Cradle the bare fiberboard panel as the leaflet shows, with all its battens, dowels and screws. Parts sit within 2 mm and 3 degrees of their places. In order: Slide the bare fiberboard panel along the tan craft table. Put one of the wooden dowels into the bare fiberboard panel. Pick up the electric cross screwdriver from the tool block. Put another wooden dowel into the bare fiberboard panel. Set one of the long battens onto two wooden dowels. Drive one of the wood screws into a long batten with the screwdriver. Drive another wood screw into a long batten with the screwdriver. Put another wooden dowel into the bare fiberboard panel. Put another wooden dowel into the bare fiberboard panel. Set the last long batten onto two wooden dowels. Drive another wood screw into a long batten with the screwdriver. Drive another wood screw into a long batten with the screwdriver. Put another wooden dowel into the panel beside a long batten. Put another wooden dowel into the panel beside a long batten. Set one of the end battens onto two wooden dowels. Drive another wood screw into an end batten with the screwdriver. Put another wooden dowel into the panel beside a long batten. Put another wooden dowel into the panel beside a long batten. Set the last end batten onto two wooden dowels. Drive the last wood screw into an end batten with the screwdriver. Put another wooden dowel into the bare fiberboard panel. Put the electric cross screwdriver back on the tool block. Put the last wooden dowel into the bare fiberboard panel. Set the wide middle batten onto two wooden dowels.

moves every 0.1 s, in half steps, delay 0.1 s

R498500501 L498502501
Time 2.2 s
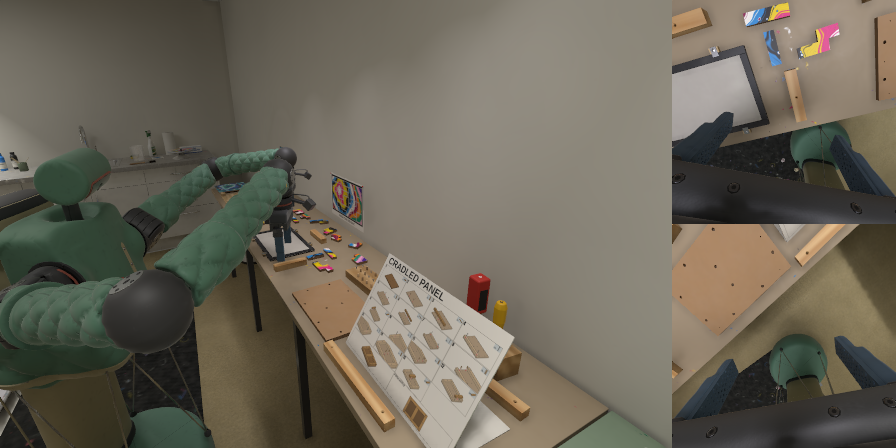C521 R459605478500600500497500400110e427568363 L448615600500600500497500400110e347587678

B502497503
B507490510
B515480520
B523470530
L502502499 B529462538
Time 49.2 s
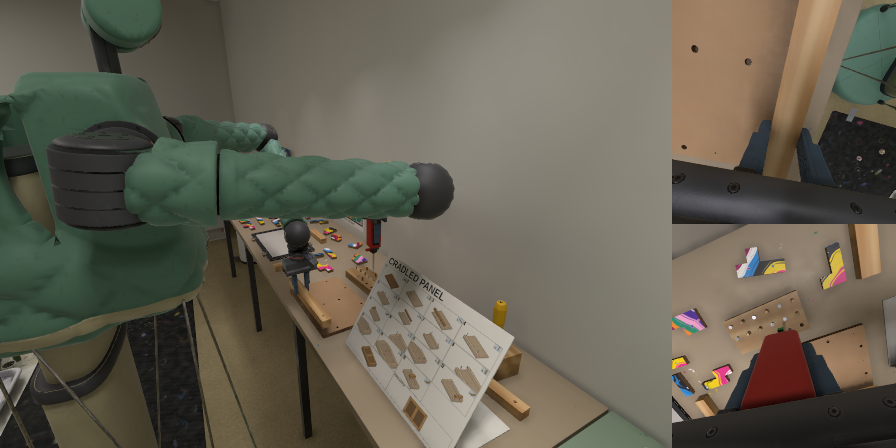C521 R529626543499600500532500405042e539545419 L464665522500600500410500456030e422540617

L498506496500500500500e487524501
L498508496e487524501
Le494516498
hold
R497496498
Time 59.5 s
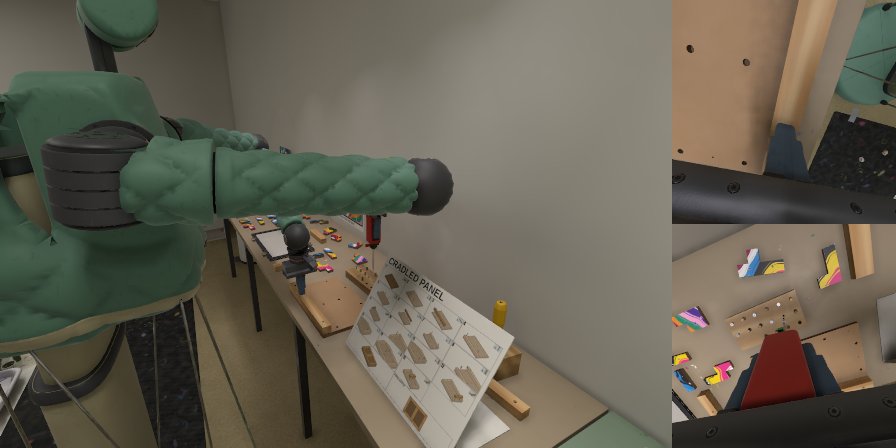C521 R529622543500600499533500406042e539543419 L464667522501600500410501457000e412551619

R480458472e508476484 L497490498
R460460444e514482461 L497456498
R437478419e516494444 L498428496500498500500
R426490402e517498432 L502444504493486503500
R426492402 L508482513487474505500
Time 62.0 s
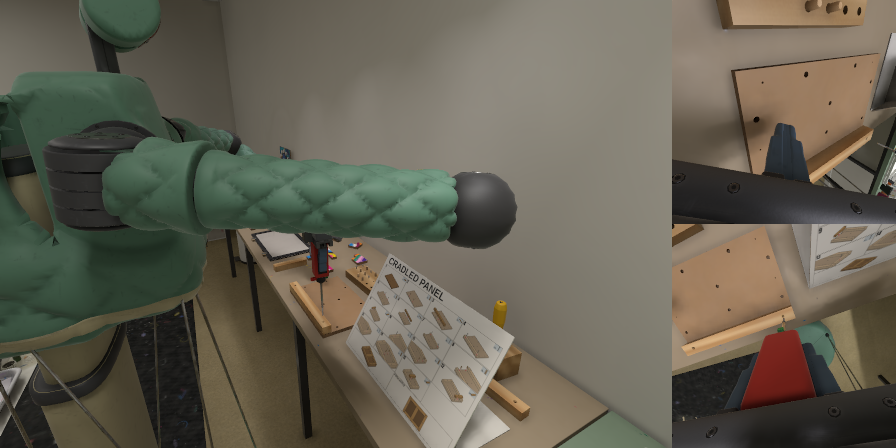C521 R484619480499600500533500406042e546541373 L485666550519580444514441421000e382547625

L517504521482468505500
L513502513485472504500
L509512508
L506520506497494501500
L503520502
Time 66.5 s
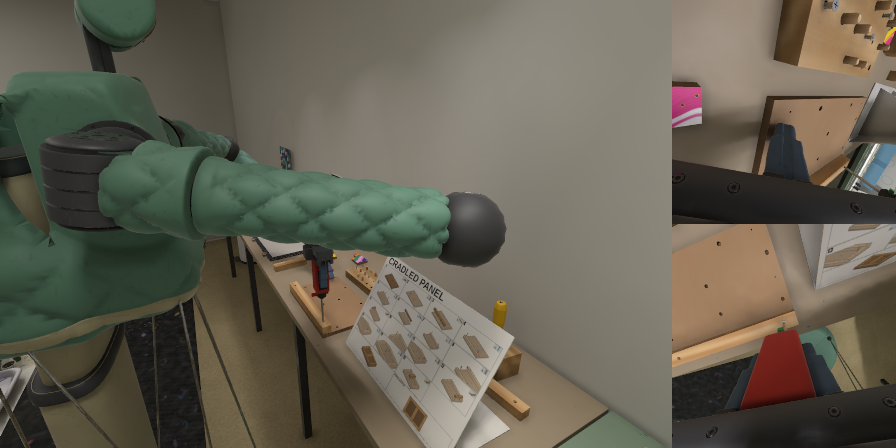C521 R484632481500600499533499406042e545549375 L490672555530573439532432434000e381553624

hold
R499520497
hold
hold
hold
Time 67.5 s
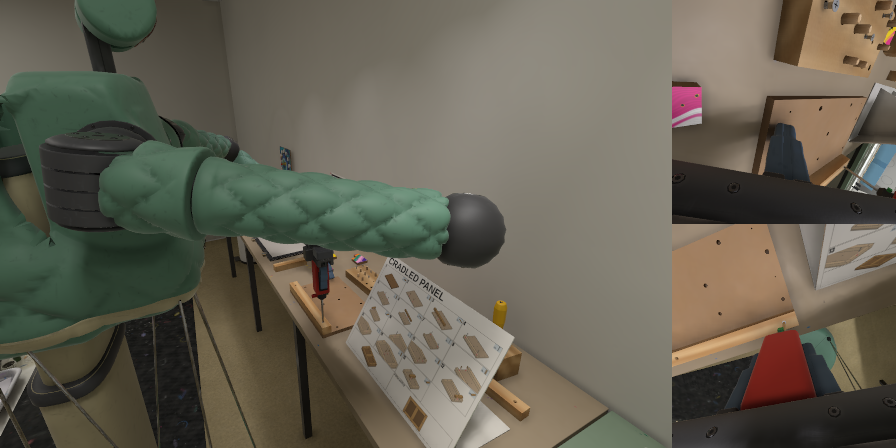C521 R484633481500600499534499406042e545550375 L490672555530573439532432434000e381553624

R499492497
R500466500
R508440513e505466506
R519428532e507454522
R536450561e503468546
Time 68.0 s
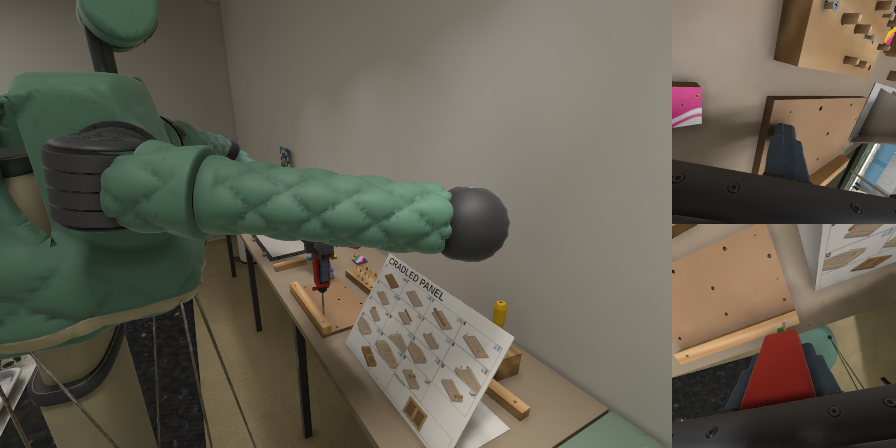C521 R485626482499600500533500406042e546547375 L490672555530573439533432434000e380553624

R551476585e500486560
R561494599e496500570
R565498600e494500573
R564500599
R564498599
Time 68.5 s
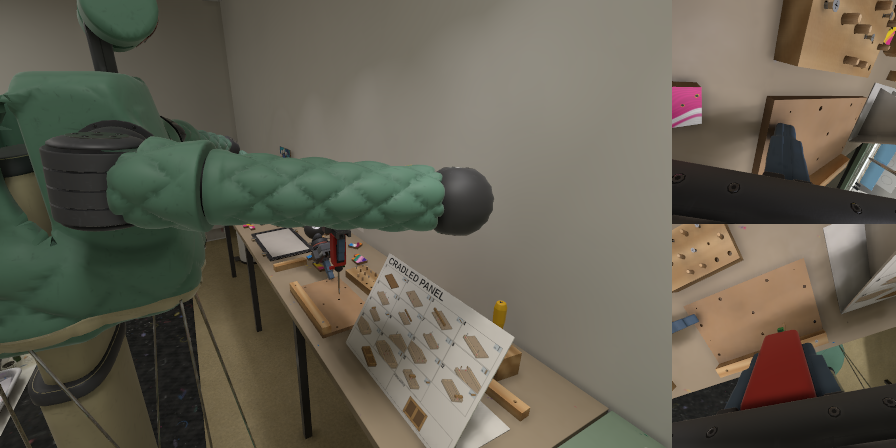C521 R499622505499600499533499406042e545542389 L490672555530573439532432434000e380553624

R562498600
R562498598
R560498596e481506581
R562498598e478502586
R562498598e473508590
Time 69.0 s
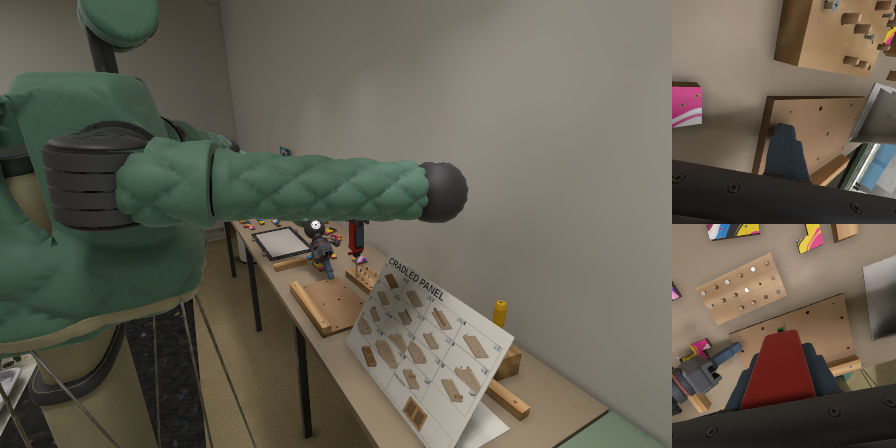C521 R514622531499600499533499406042e542543408 L490672555530573439532432434000e380553624

R558500593e469514588
R543510568e473518569
R526522540e479518549
R513518513
hold
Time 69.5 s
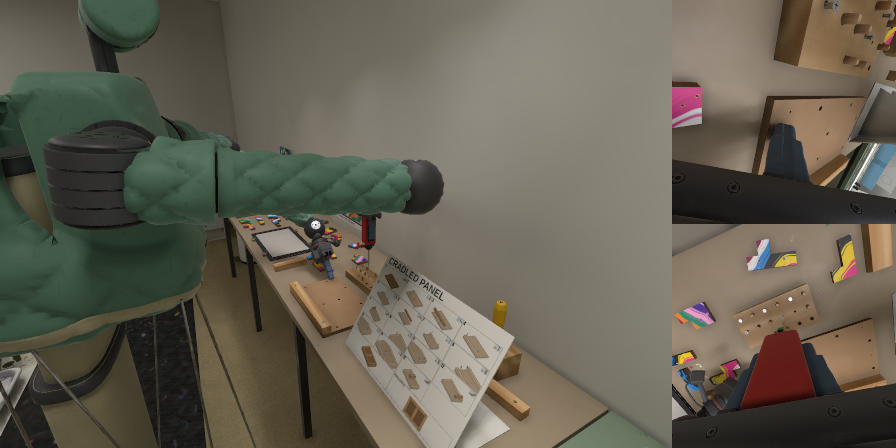C521 R526626549499600499533499406042e536545425 L490672555530573439532432434000e380553624

hold
hold
R498506499
R497518498
R497524498
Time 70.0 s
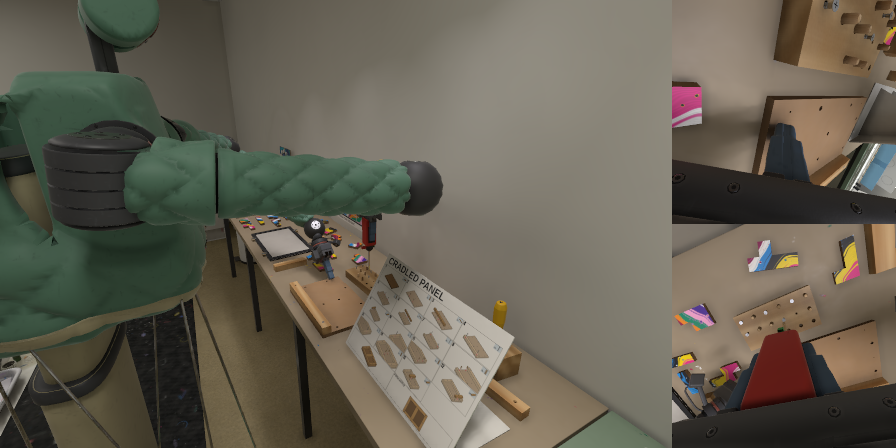C521 R526628550499600499533500406042e536546426 L490672555530573439532432434000e380553624

R498520499
R498516499
R498512496
R498508496
R499508497
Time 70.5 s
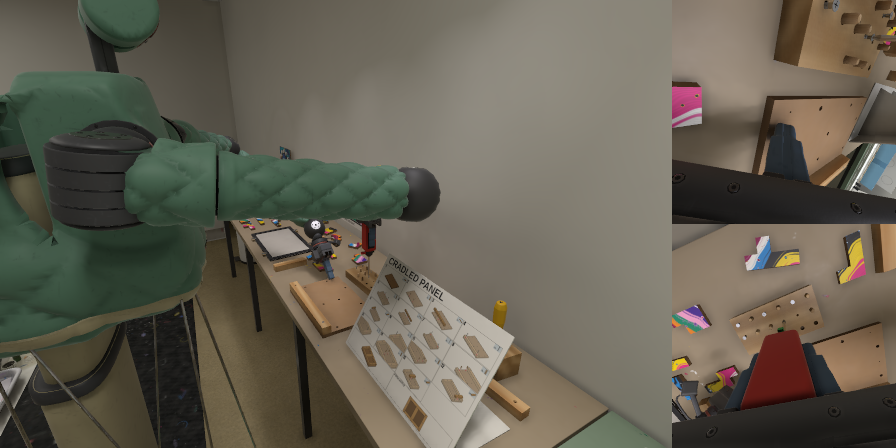C521 R526632550500600499533500406042e535549426 L490672555530573439532432434000e380553624

R499508497
hold
hold
hold
hold
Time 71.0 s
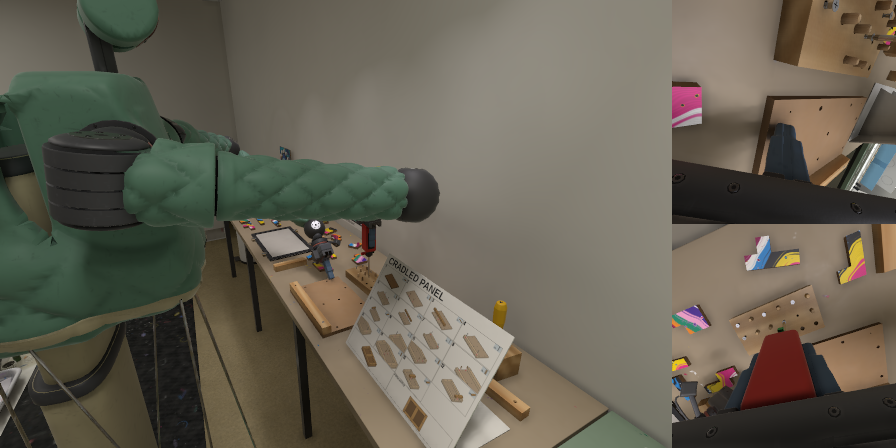C521 R526633550500600500533500406042e535550426 L490672555530573439532432434000e381553624

hold
R499498497
R499490497
R499470497
R497450498e502474504
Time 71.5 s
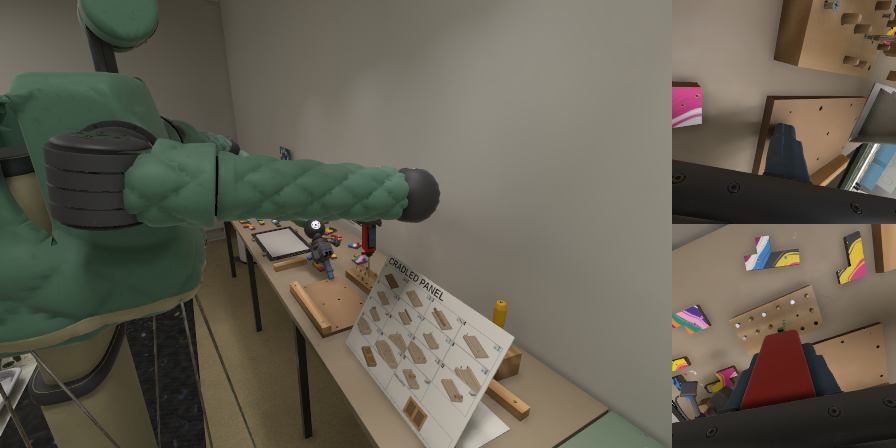C521 R526632550499600499533500406042e535550426 L490672555530573439532432434000e380553624

R497440498
R497446498
R501464498
hold
hold
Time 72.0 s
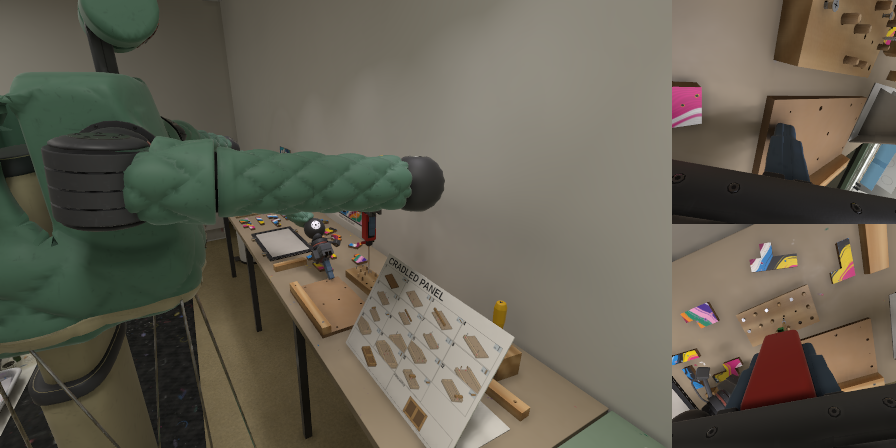C521 R526622550500600500533500406042e536544425 L490672555530573439532432434000e380553624

hold
R486476495
R471462493
R441464487
R415482483e497496508
R397494481e496498509
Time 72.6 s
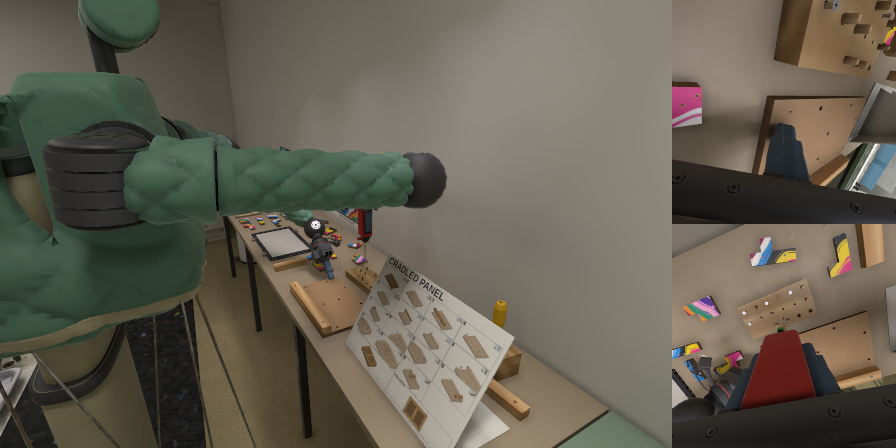C521 R520617548500600500533500406042e537541424 L490672555530573439532432434000e380553624

R395496480
R391496479
R393496480
R397496481e490508522
R395496480e487504530
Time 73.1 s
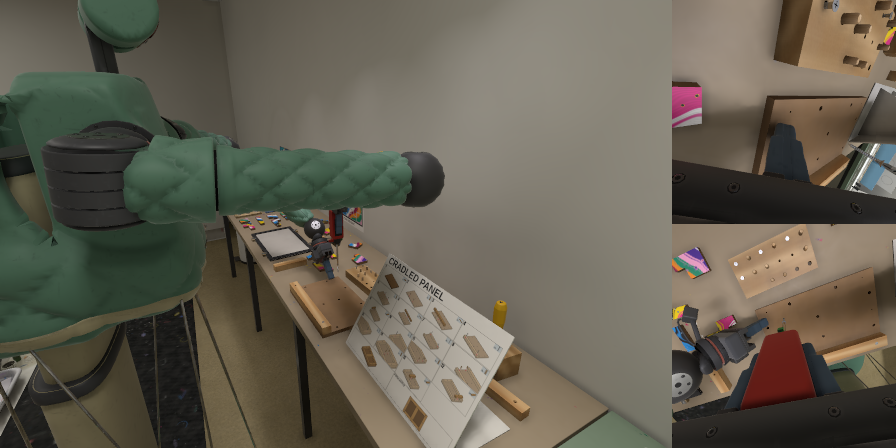C521 R493616544500600500533500406042e536542426 L490672555530573439532432434000e380553624

R395494480e486506532
R394496479e484510535
R398496479e482512534 Le521508497
R403498480e481516535
R425504486e483518529
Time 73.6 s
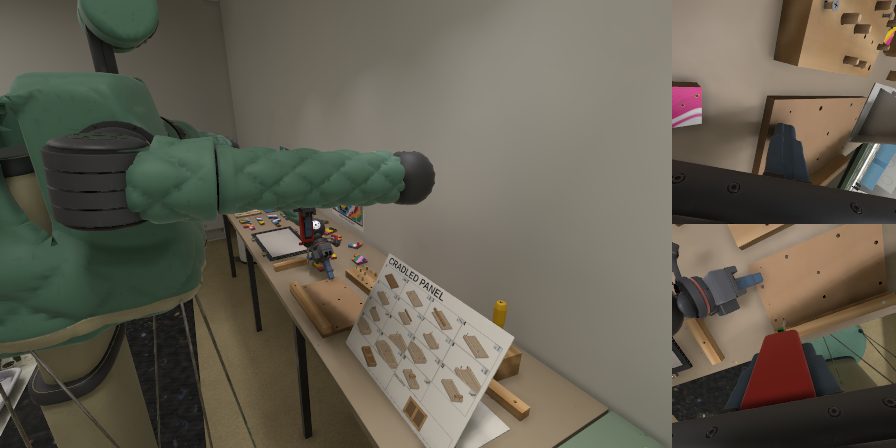C521 R467616539500600500533500406042e533543433 L490672555530573439532432434000e381553624

R453512490e488514521
R480510494
hold
hold
hold
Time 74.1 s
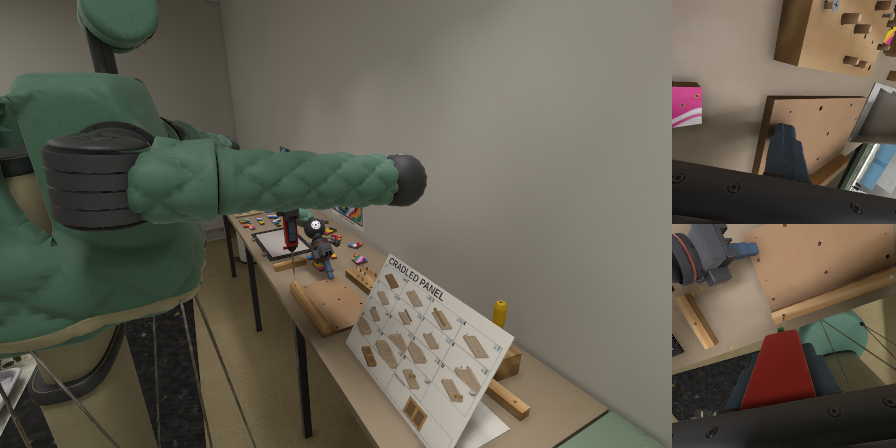C521 R456619537500600500533500406042e531545437 L490672555530573439532432434000e381553624

R501514498
R501530498
R501532498
R498520499
hold
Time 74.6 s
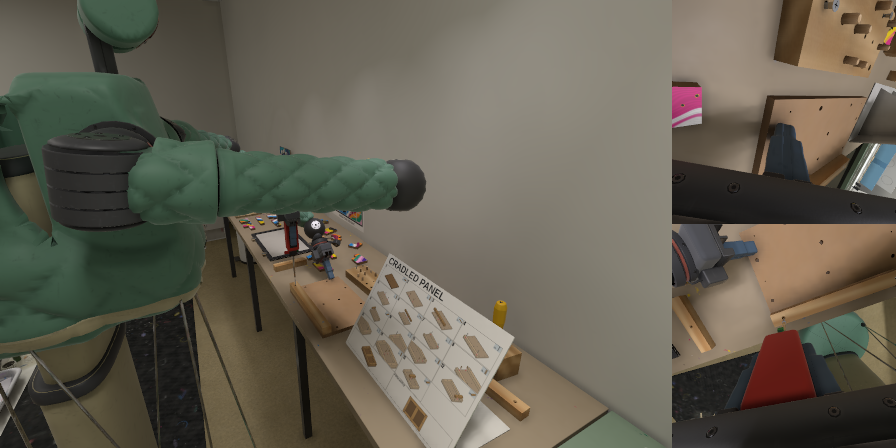C521 R457624537500600499533500406042e530548437 L490672555530573439532432434000e381553624

hold
R499496497
hold
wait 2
R499514497
R499530497
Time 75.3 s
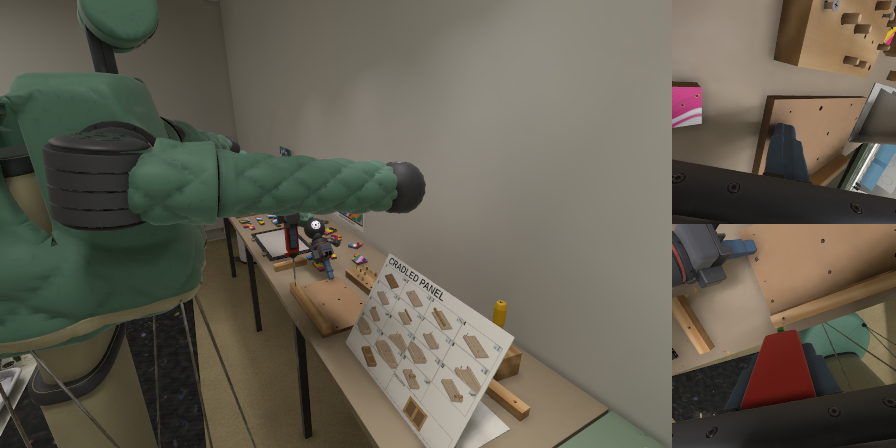C521 R456625537500600500533500406042e530549437 L490672555530573439532432434000e381553624

R498534499
R498526499
R499518497
R499514497
R499516497
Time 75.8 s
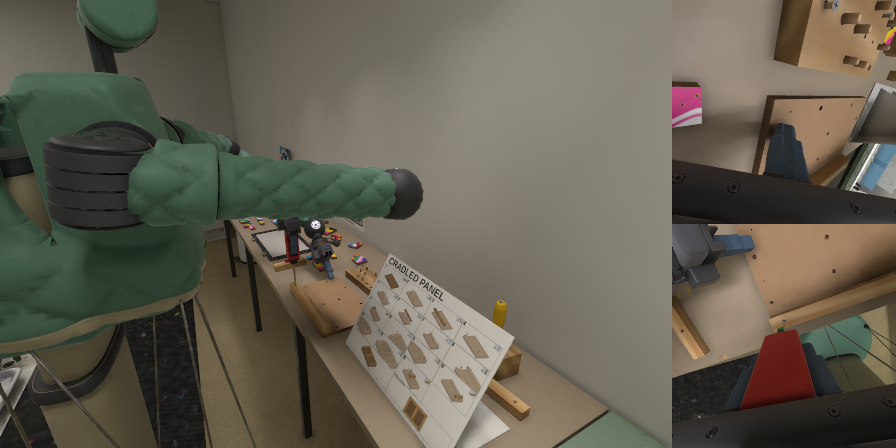C521 R456632537500600500533500406042e529553437 L490672555530573439532432434000e381553624

hold
R499518497
hold
R501520496
hold
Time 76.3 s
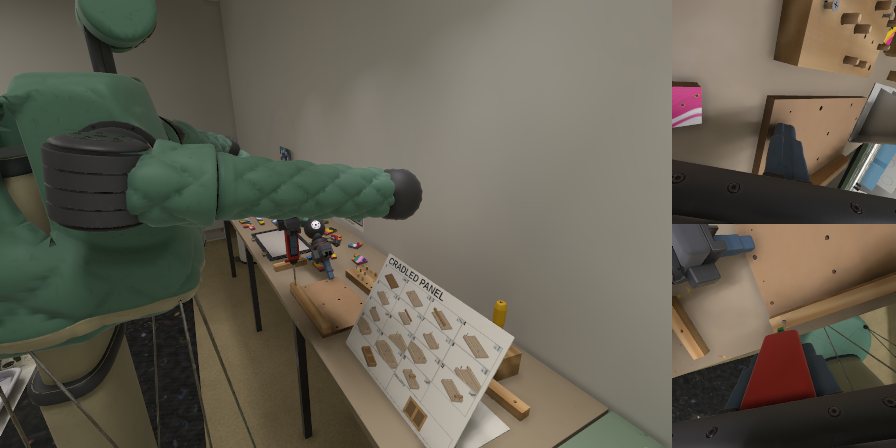C521 R456632537500600499533499406042e529553438 L490672555530573439532432434000e381553624

R501520496502502501500
R499520497
R499520497
R499520497
R499520497
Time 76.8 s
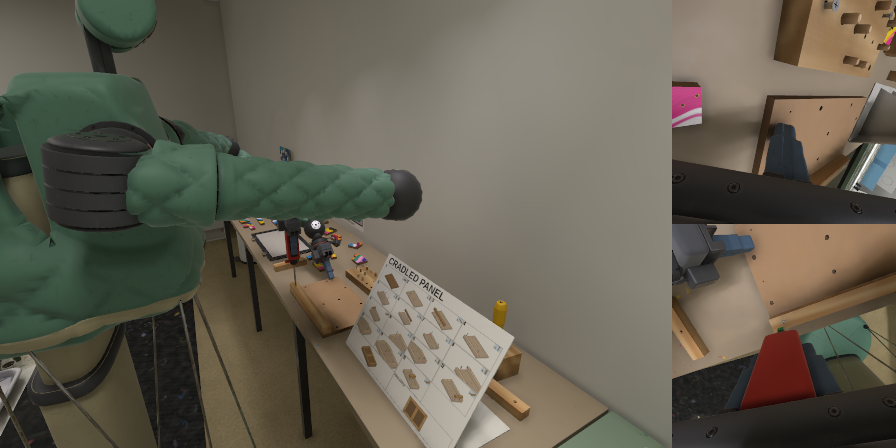C521 R456632537500600499533499406042e529553437 L490672555530573439532432434000e381553624

R499520497
hold
hold
hold
hold
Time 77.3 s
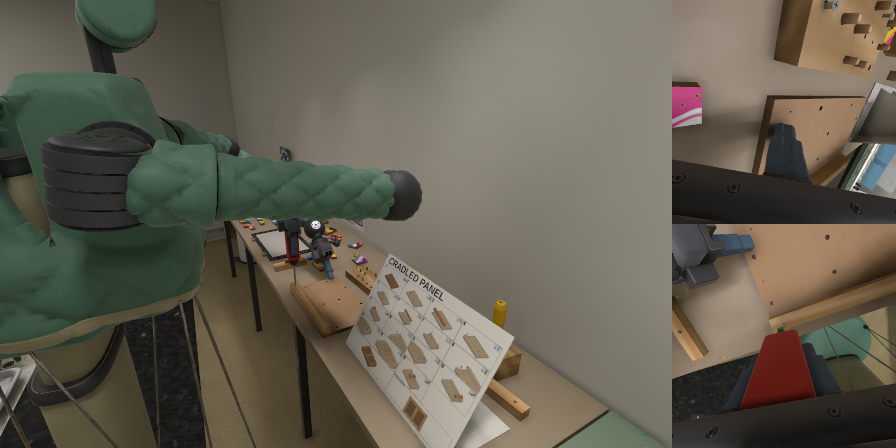C521 R456633537500600499533499406042e529553437 L490672555530573439532432434000e381553624

hold
hold
hold
R499492497e500496500 L497494498
R499468494e504484498 L498472496504500501520
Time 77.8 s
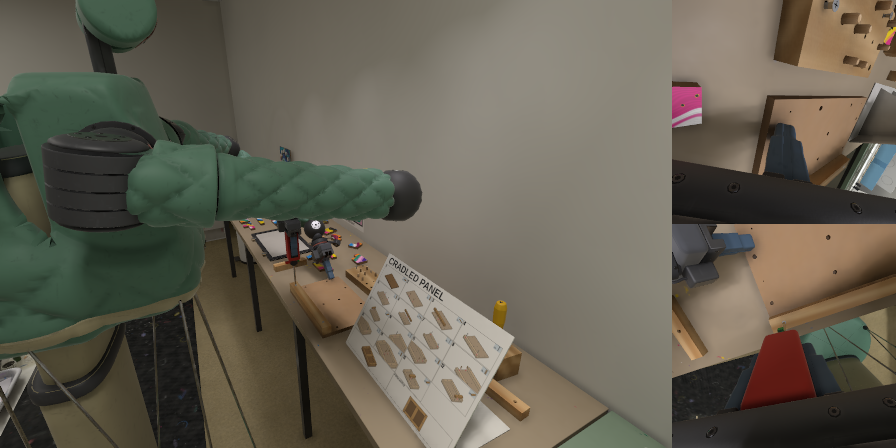C521 R456633537500600499534499406042e529553437 L490672555530573439532432434000e381553624

R504440483e513466487 L507452493509500504500
R509424462 L519444486515500506500
R521442430 L532460481524500511500
R532470406 L543478476530500516500
R542488395e537490406 L552488477535500516500e609478489
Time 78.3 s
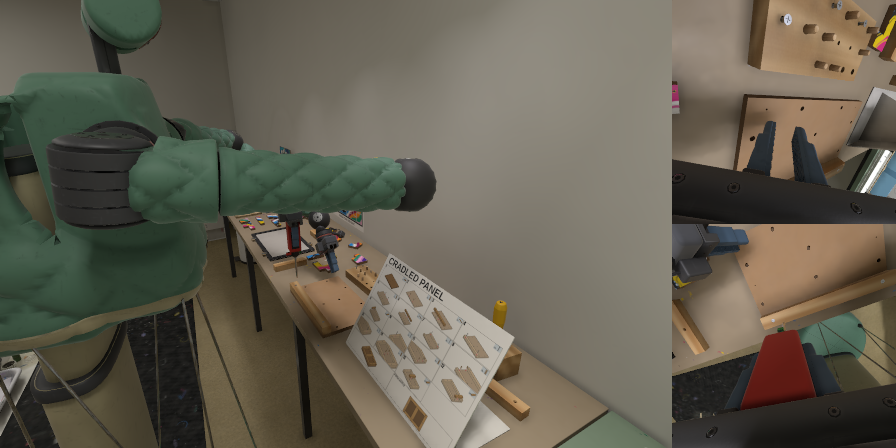C521 R460621528500600500532500405042e534546430 L495663553526582449536443427020e384546625

R546494396e532490406 L554490481536500517500
R544496399e529488404 L553490485535500516500
R541496397e526490397 L552488484536500517500
R537492395e522490392 L550486483536500517500
R539492393e519490387 L550484480535500516500
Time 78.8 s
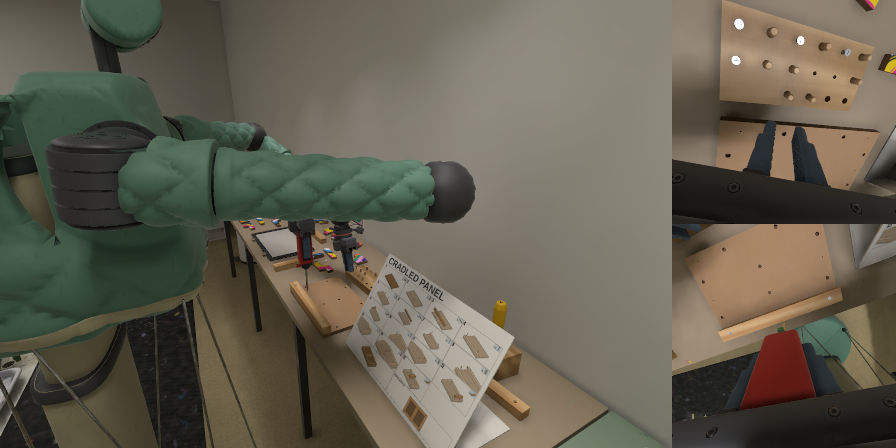C521 R472620502499600500532500405042e543542404 L509660549512597477543474413020e410540621

R540492394e513486388 L541488482533500515500
R544494392e509484380 L536490486532500514500
R543494394 L526504491522500510500
R540492394 L517516492
R538492398 L503518495
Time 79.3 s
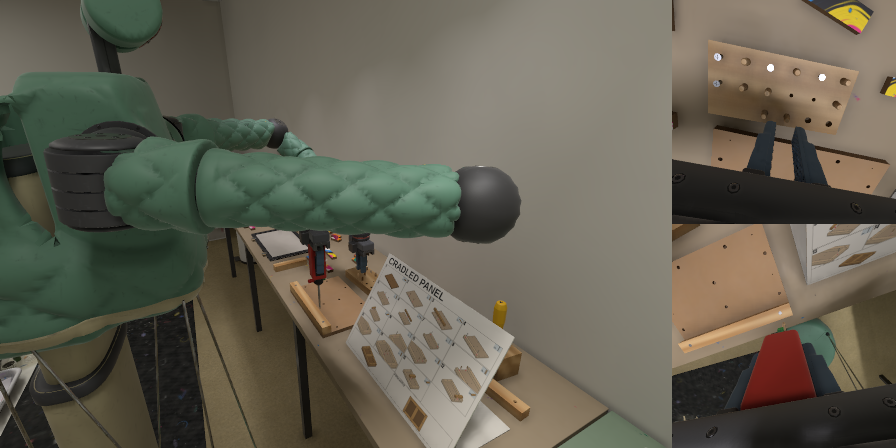C521 R483619475499600500532501405042e547538373 L519660546500600500544500410020e433536613

R540492399e484482373 L498506499
R541492397e477478373
R540492394e470478369
R542494395e463482373
R542494398
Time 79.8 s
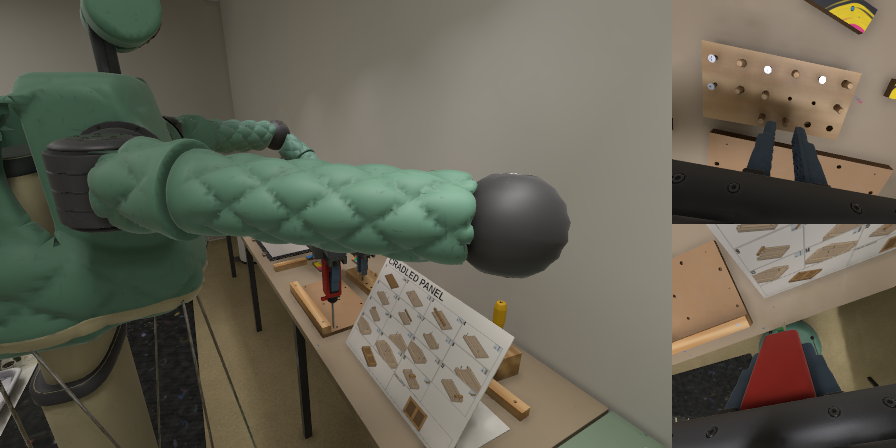C521 R494617449500600500532500405042e542534340 L519661546500600500544500410020e435538612

R532496418
R522494442
R510494471
hold
R497498501
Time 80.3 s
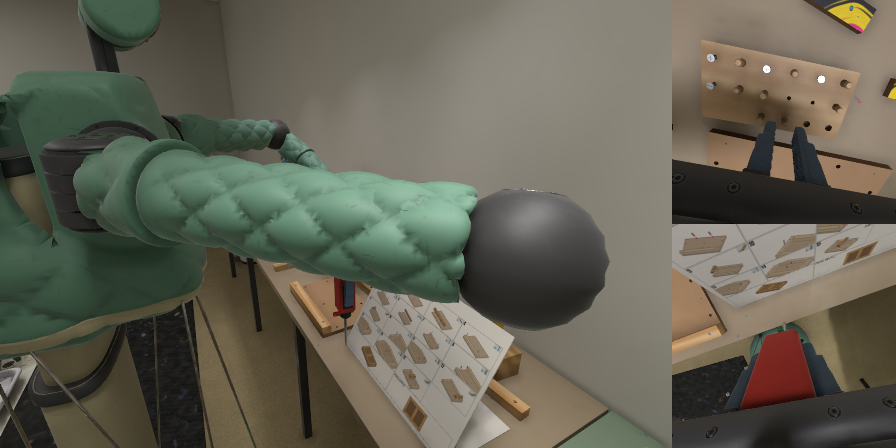C521 R501617434499600500532500405042e534531317 L519661546500600500544500410020e435538612

hold
hold
hold
L498494496
R497496498
hold
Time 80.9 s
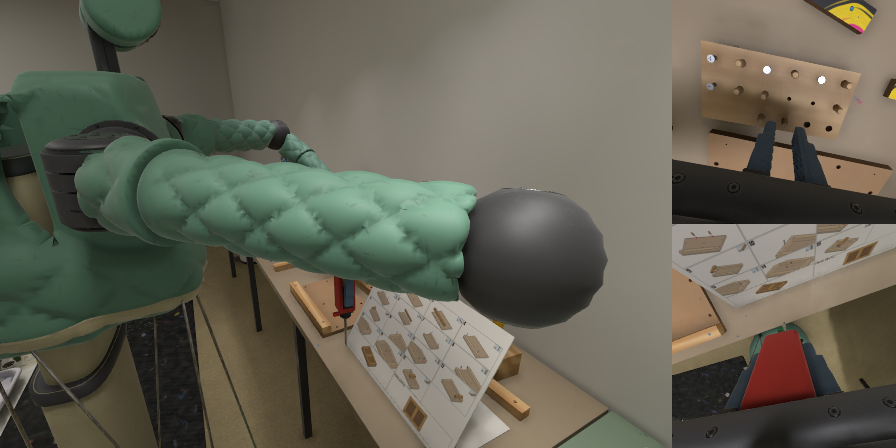C521 R500617434500600500532500405042e534531317 L519661546500600500544500410020e435538612

hold
hold
L498512499
L498524499
L498532499
L499528497
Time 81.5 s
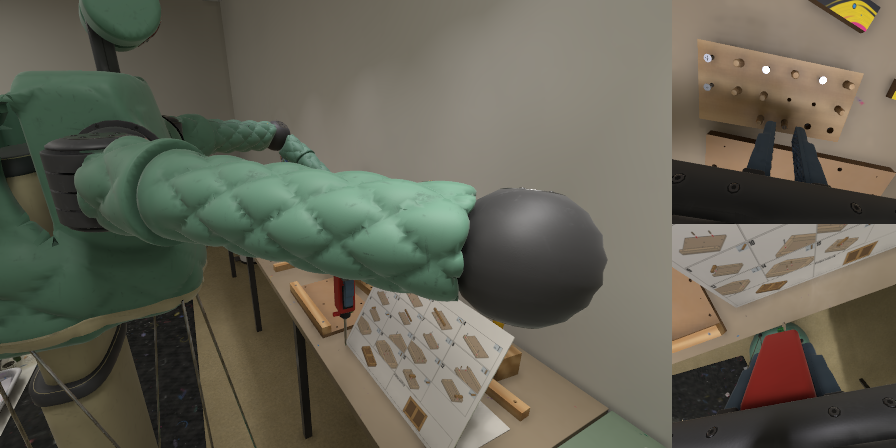C521 R500617434500600500532500405042e534531317 L519664546500600500544500410020e436539611

L498518496
hold
hold
L497496501500500500480
hold
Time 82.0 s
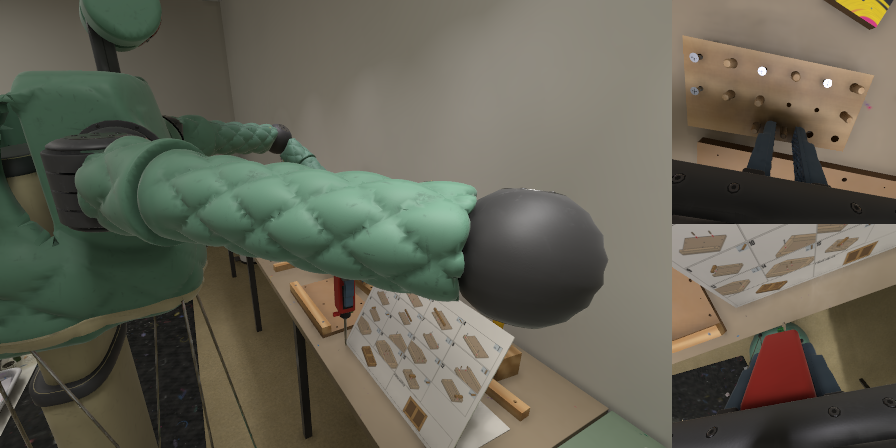C521 R500617434500600500532500405042e534531317 L519668546500600500544500410020e437541611

L498498499
hold
hold
hold
hold
L498474499
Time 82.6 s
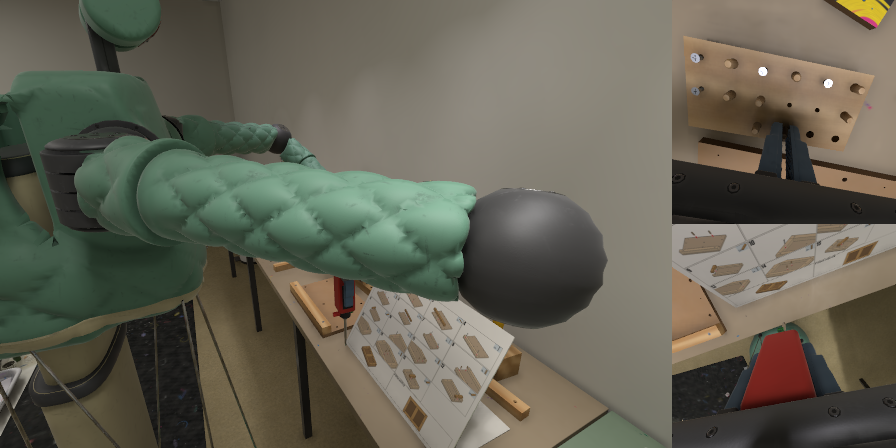C521 R500617434499600500532500405042e534531317 L519668546500600500544500410006e437541611

L497454493
L496448473e512480496
L491462446e529490486
L490484416e551506472
L487502397e562520462
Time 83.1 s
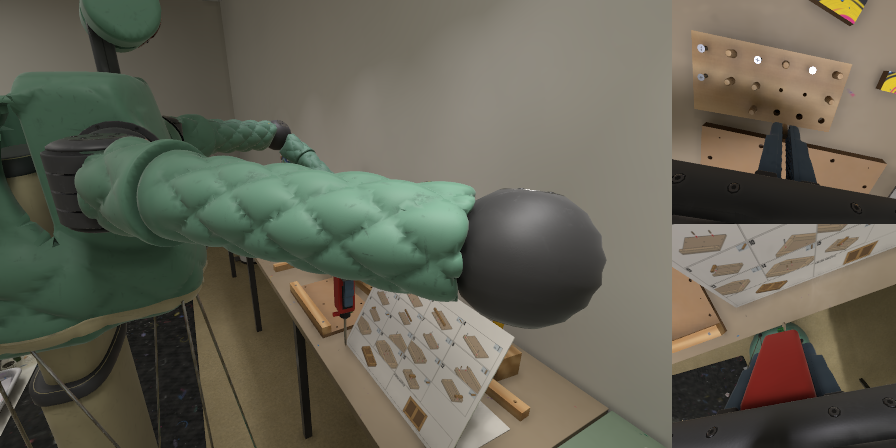C521 R500617434500600500532500405042e534531317 L518660541500600500544500410006e437538611

L485512386e568526457
L486514396e564528456
L488522422
L491528453
L495520482
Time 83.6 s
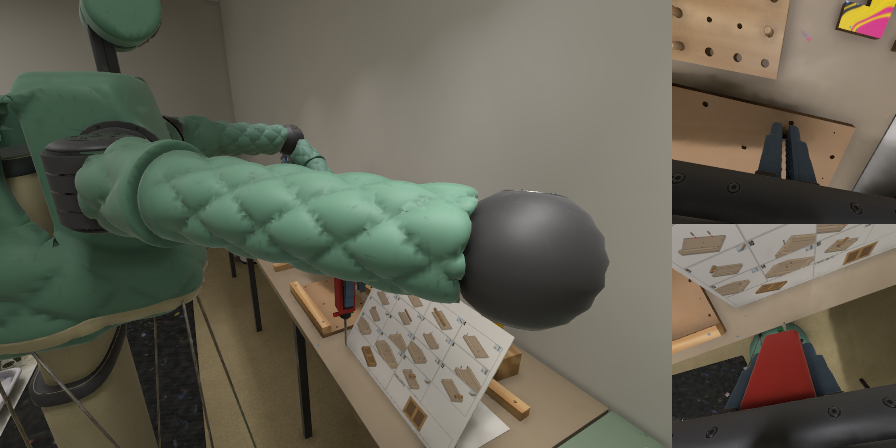C521 R501617434499600500532500405042e534531317 L516663516500600501544501410006e451543602

hold
hold
hold
hold
hold
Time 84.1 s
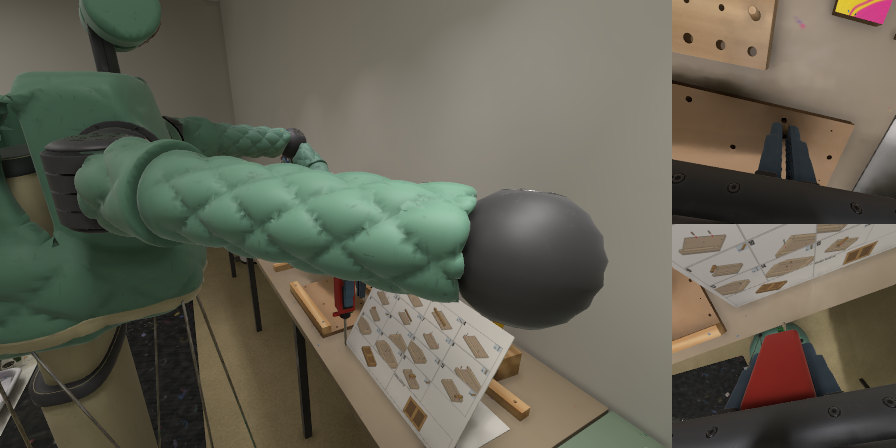C521 R500617434499600500532500405042e534531317 L516666514500600500544500410006e452545601

hold
L499498502
hold
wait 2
L498510499
L498520499
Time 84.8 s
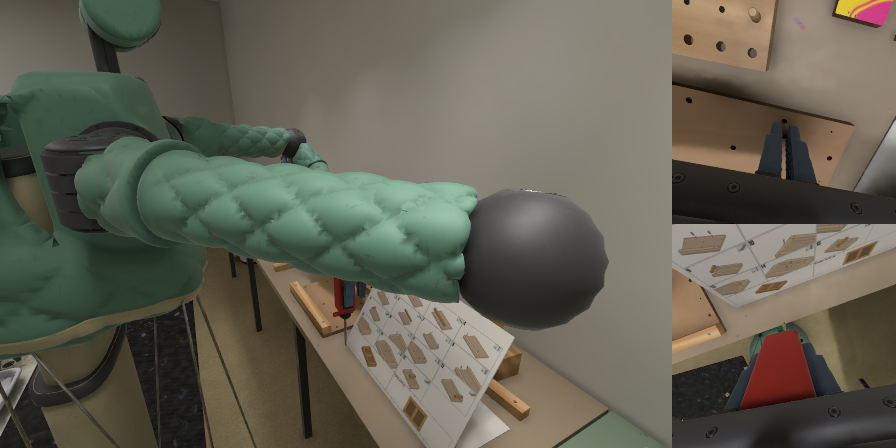C521 R500617434499600500532500405042e534531317 L516666514500600500544500410006e452545601

L496520499
L496510499
L497506498
L498504499
hold
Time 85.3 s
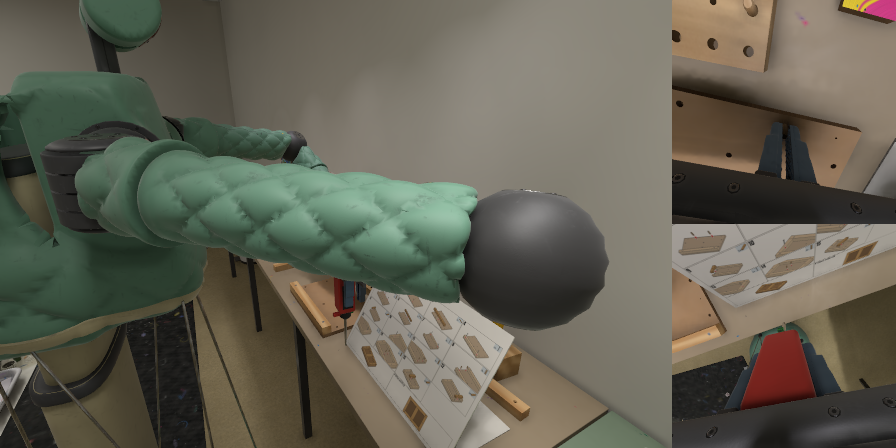C521 R500617434499600500532500405042e534531317 L516670514500600500544500410006e452548600

hold
hold
L498504499
L498510499
L498514499
L498514499e511508491
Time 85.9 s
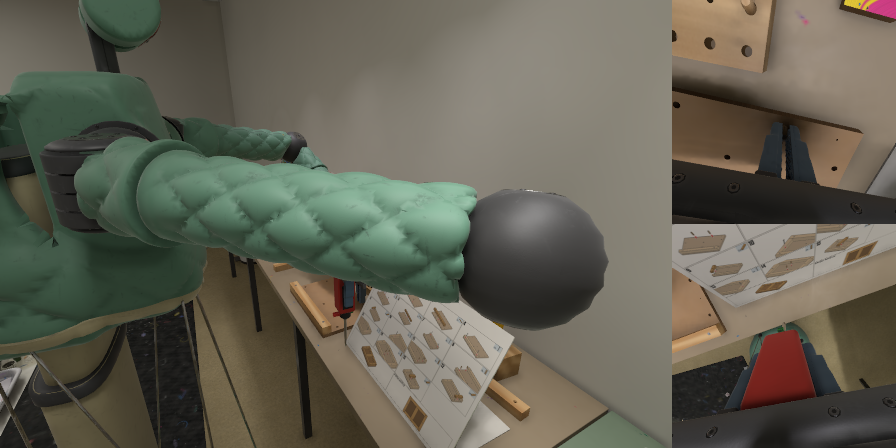C521 R500617434500600500532500405042e534531317 L516671514500600500544500410006e453548600

L497512501
hold
L497504501
L497498501500500500514
L498496499
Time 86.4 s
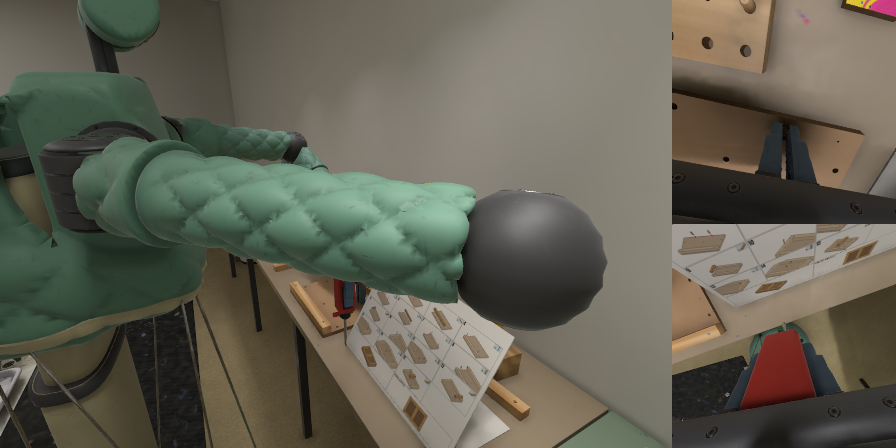C521 R500617434499600500532500405042e534531317 L516672514500600500544500410007e453548599

L498494499
hold
hold
hold
L497494501
